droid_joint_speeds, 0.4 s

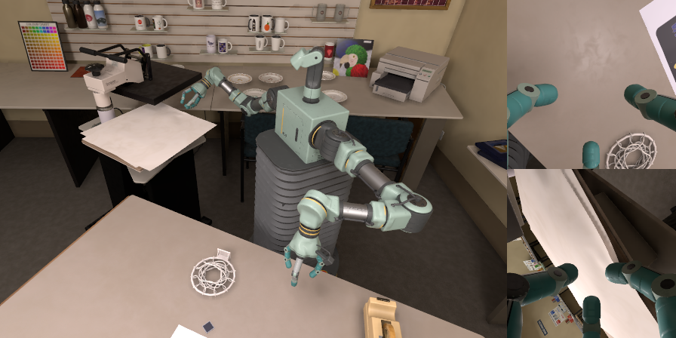R joints -2 55 61 75 116 -111 -144, 372 -704 205, 81 17 -55, -50 70 -51, 31, tips 0 -23 146, 20 12 146, -20 12 146. L joints 98 94 -92 123 113 -109 -76, 353 514 200, 20 17 -96, 74 62 26, 70, tips 0 43 147, 38 -22 147, -37 -22 147. Torso joints 324. Base. Camera 738 978 1054, -34 -71 -61, -91 42 2

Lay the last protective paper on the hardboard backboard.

[-0.07, 0.09, -0.16, 0.37, -0.28, 0.19, 0.62, 0.78, 0.000, 0.000, 0.000, 0.000, 0.000, 0.000, 0.000, 0.000, 0.000, 0.00, 0.00, 0.00, 0.00, 0.00, 0.00, 0.00, 0.51, 0.000, 0.000, 0.000, 0.000, 0.000, 0.000, 0.000, 0.000, 0.000, 0.000, 0.000, 0.000, 0.000]
